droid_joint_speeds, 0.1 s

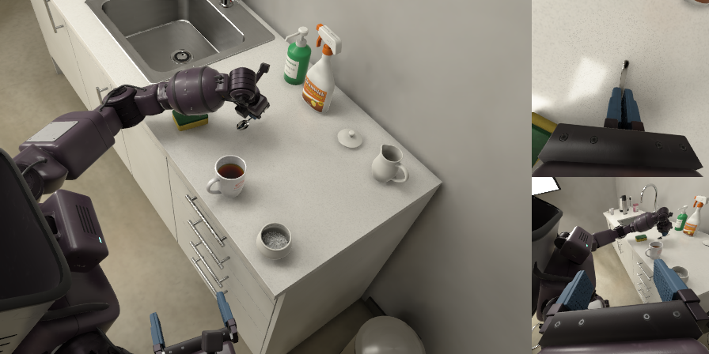R joints 70 66 61 140 -48 80 19, 396 -276 313, 28 95 -12, 96 -28 4, 94. L joints 108 54 -40 80 -127 99 53, 902 223 61, 41 12 -90, 27 -96 -1, 4. Torso joints 67. Camera 295 -503 1015, 41 43 -80, 80 -59 9

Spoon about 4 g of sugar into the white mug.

[0.01, 0.01, 0.00, 0.00, 0.00, -0.01, 0.00, 0.00, 0.10, -0.04, -0.14, 0.04, -0.09, 0.28, 0.78, 1.00, -0.002]
